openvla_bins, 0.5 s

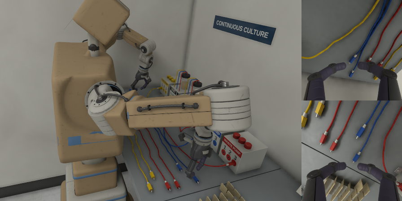R 163 266 794, -7 89 46, 65 -31 69, 24, tips 0 -20 130, 0 20 131. L -78 -67 1404, -22 78 59, -78 23 -59, 25, tips 0 21 130, 0 -20 131. Base. Camera 635, 7 -89 -46

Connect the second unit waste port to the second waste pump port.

126 132 125 127 132 130 50 128 128 128 128 128 128 123 130 131 131 119 123 49 128 128 128 128 128 128 128 128 128
